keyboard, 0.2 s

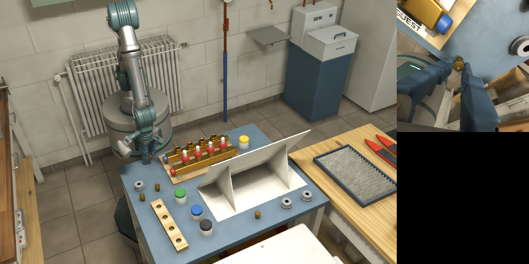R -285 1053 1159, -13 98 11, -64 0 -77, 21. Base. Camera 1973, -3 63 78, 100 5 0

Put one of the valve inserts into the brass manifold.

> d31 r32 w12 q8 j1 x8
